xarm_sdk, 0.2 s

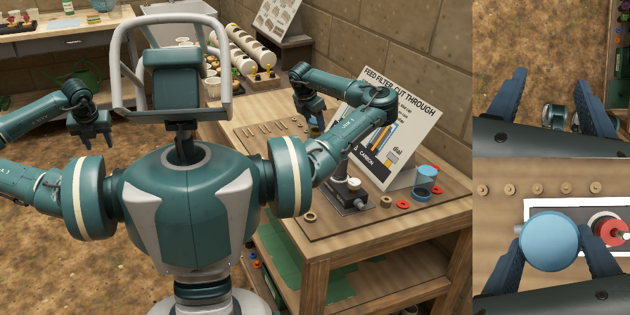R 506 -424 174, 13 -33 -94, -92 -40 1, 56. L 406 272 235, 34 0 -94, 0 -100 0, 51. Base. Camera -638 -37 834, 83 -8 -55, -12 -99 -4
right.set_servo_cartesian([505.7, -424.1, 174.4, 179.2, -20.6, -66.2])
right.set_gripper_position(434)
left.set_servo_cartesian([406.1, 271.6, 234.8, -179.8, -19.8, 0.1])
left.set_gripper_position(395)
base.move(0.0, 0.0, 0.0)

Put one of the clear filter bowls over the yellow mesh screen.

right.set_servo_cartesian([505.7, -424.1, 170.4, 179.2, -20.6, -66.2])
right.set_gripper_position(373)
left.set_servo_cartesian([405.9, 271.8, 234.6, -179.8, -19.9, 0.1])
base.move(0.1, 0.1, 0.0)
